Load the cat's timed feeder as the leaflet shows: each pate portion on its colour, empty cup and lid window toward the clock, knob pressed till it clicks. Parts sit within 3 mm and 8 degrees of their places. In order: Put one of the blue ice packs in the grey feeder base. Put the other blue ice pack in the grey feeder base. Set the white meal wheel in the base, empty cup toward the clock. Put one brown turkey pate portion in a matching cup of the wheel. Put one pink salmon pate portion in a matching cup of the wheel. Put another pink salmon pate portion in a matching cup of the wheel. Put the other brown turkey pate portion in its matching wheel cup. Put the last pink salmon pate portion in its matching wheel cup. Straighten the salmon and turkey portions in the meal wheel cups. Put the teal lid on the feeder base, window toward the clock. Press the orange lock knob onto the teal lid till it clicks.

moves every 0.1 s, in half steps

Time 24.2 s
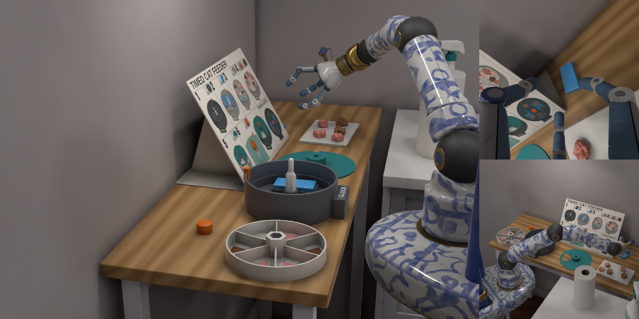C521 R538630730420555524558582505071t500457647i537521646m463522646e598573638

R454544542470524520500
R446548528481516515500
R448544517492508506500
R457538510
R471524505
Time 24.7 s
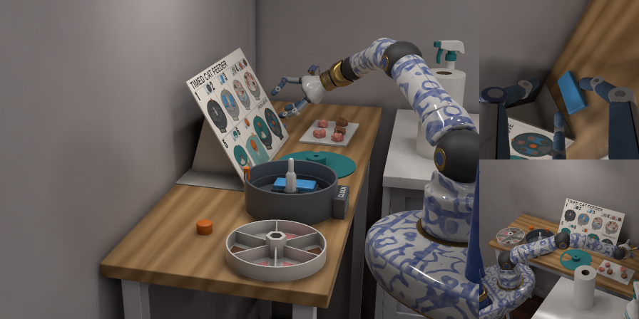C521 R526641737418551525548586485071t500457647i537521646m463522646e593588645

R488510501
R497502500
hold
hold
R488502501498500501500
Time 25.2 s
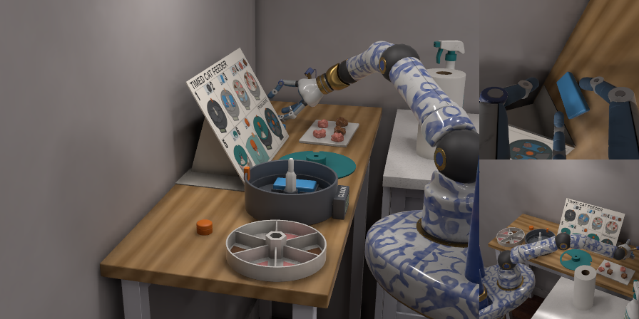C521 R524642738418551526548586485071t500457647i537521646m463522646e592589645

R474506502
R462512504
R461512505
R464514505
R465516504
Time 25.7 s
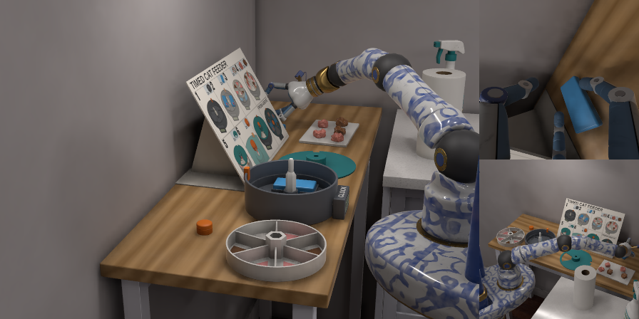C521 R516645739417551525548586484071t500457647i537521646m463522646e588596646

R476522501
R489526498
R496526498
R498524497t500503500i498499500m502499500
R499516498t500508500i493496500m507496500
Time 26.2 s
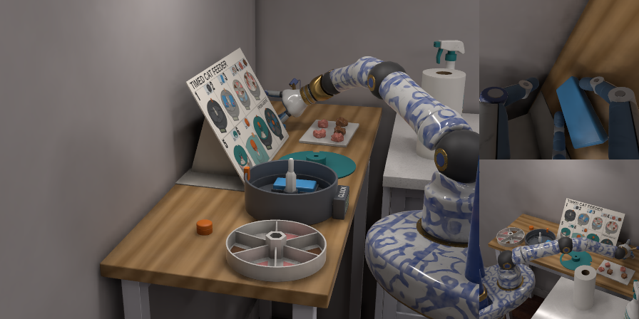C521 R512651739418550525548586484070t500457647i537521646m463522646e586600647

Rt500512500i490494500m510494500
R502500499t500501500i499499500m501499500
Rt500504499i494497499m506497499
Rt500508497i487493496m513493496
R500500500t500515495i480489493m520489493
